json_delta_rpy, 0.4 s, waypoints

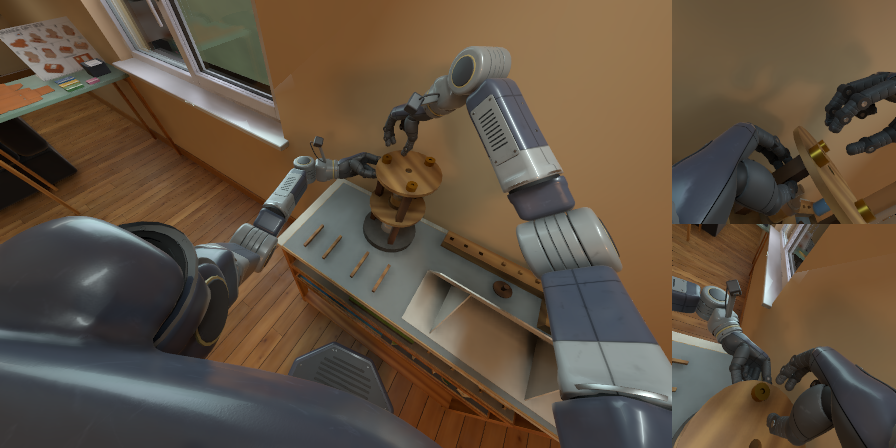R 630 79 358, 0 0 -100, 59 81 0, 37, tips 15 21 124, 24 73 126, 6 73 125, -10 40 66, -21 39 60. L 624 102 262, -21 -98 0, -98 21 0, 14, tips 15 -32 124, 23 -61 125, 6 -61 125, -10 -43 56, -22 -42 51. Base. Head 23 55. Camera 102 29 723, 53 22 -82, 39 -92 0

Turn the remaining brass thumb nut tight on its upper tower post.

{"right": {"position": {"x": -4.0, "y": 13.6, "z": -0.7}, "rotation": {"roll": -0.1, "pitch": 0.2, "yaw": 14.8}, "grip": 0.39, "thumb": {"thumb_x": 0.1, "thumb_y": -0.2, "thumb_z": 0.0}, "index": {"index_x": 0.0, "index_y": 0.1, "index_z": 0.0}, "middle": {"middle_x": 0.0, "middle_y": 0.1, "middle_z": 0.0}, "ring": {"ring_x": 0.0, "ring_y": 0.0, "ring_z": 0.1}, "little": {"little_x": 0.3, "little_y": 0.0, "little_z": 0.0}}, "left": {"position": {"x": 0.0, "y": 0.1, "z": 0.0}, "grip": 0.00, "thumb": {"thumb_x": 2.9, "thumb_y": -24.3, "thumb_z": -9.4}, "index": {"index_x": -2.3, "index_y": 14.5, "index_z": -5.4}, "middle": {"middle_x": -0.6, "middle_y": 9.5, "middle_z": -4.1}, "ring": {"ring_x": -1.0, "ring_y": 0.4, "ring_z": 0.2}, "little": {"little_x": 0.3, "little_y": 0.0, "little_z": 0.0}}, "base": {"forward": -0.1, "left": -0.1, "turn_left": 0.0}}
